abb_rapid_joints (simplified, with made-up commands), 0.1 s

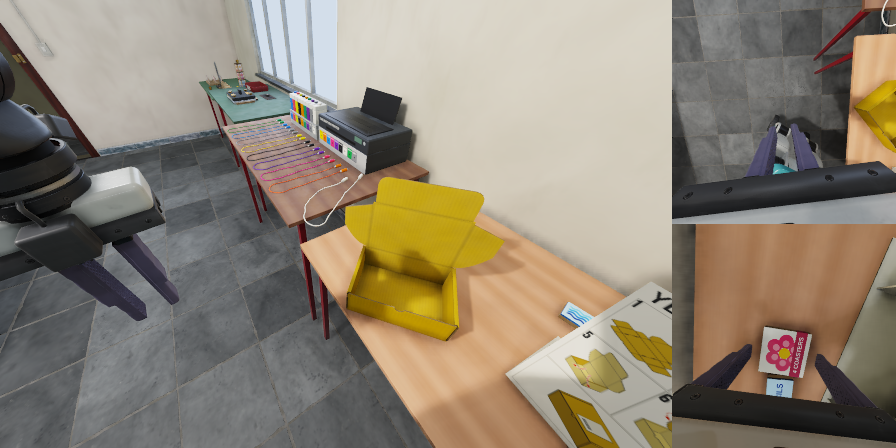R joints 91 89 -117 59 -76 68 -68, 301 -716 46, 0 0 -100, -58 81 0, 117. L joints 124 66 -96 133 -62 99 -72, 295 249 302, 0 0 -100, 63 -77 0, 26. Torso joints 400. Base. Camera 153 3 575, 74 3 -67, 4 -100 0
T_ROB_R: MoveAbsJ [90.5,88.6,-117.1,59.3,-75.9,67.6,-67.7], v10, fine, tool0;
T_ROB_R: g_MoveTo 116.8;
T_ROB_L: MoveAbsJ [124.2,66.1,-95.6,132.9,-62.1,99.3,-72.4], v10, fine, tool0;
T_ROB_L: g_MoveTo 26.3;
Set_torso [399.9];
Set_base [0.0,0.0,0.0];

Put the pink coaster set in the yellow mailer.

T_ROB_R: MoveAbsJ [87.0,86.5,-118.9,57.1,-71.6,63.5,-69.4], v150, fine, tool0;
